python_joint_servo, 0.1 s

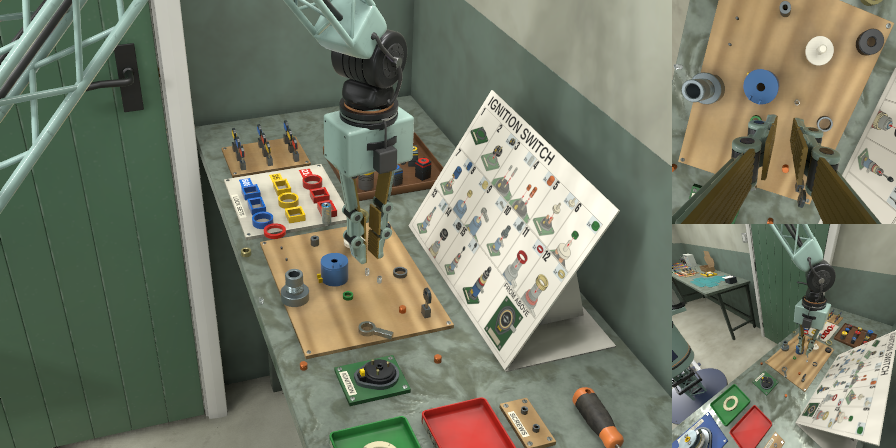R joints -35 49 91 0 41 -67, 729 491 85, -1 -1 -100, 98 22 -1, 20. Torso joints 162. Base. Camera 348 -676 938, 23 80 -55, 96 -28 -2
arm.servo_j([-0.613, 0.858, 1.582, -0.006, 0.716, -1.170])
arm.gripper.move(0.020)
torso.move(0.162)
base.move(0.000, 0.000, 0.000)

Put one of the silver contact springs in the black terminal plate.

arm.servo_j([-0.638, 0.898, 1.527, 0.000, 0.712, -0.941])
